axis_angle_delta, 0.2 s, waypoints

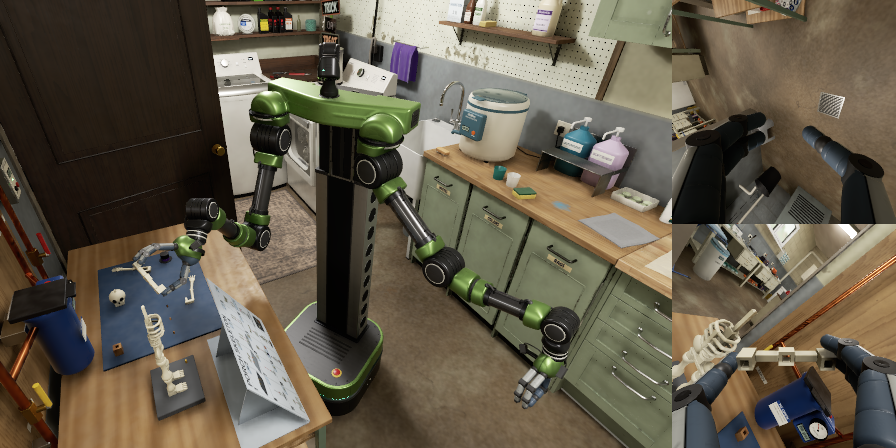R 705 -124 372, 99 -4 -10, 7 -57 82, 93, tips 0 -56 145, 12 48 147, -12 60 146. L 329 834 102, 60 -17 -78, -65 46 -60, 40, tips 0 29 146, 12 -28 147, -12 -28 147. Base. Camera 1125 692 1069, -71 -43 -55, -52 85 2

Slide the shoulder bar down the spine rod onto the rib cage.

right position: 2.5 1.7 1.1; rotation: 0.83 0.40 -0.39 28.3; gripper: 8.0; thumb: 0.0 0.5 0.0; index: 0.0 0.3 0.0; middle: 0.0 -1.1 0.2
left gripper: 4.0; thumb: 0.0 -0.1 0.0; index: 0.0 0.0 0.0; middle: 0.0 0.0 0.0
base: 0.0 0.0 0.0
